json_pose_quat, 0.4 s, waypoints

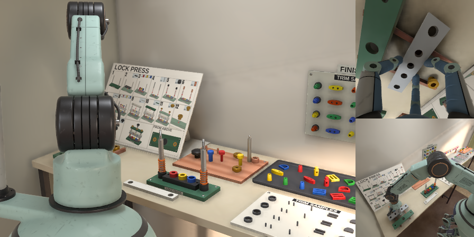R 496 300 29, 0 0 -100, 96 -29 0, 47, tips 0 -37 146, 24 17 145, -23 17 145. Base. Camera -826 -505 610, 89 33 -30, 34 -94 -3
{"arm": {"position": [0.496, 0.300, 0.029], "rotation": [0.002, -0.805, -0.594, -0.001], "gripper": 0.047, "thumb": [0.000, -0.037, 0.146], "index": [0.024, 0.017, 0.145], "middle": [-0.023, 0.017, 0.145]}, "base": [0.000, 0.000, 0.000]}

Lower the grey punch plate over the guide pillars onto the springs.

{"arm": {"position": [0.493, 0.294, 0.105], "rotation": [0.001, -0.805, -0.594, -0.001], "gripper": 0.032, "thumb": [0.000, -0.023, 0.142], "index": [0.018, 0.007, 0.142], "middle": [-0.017, 0.006, 0.142]}}
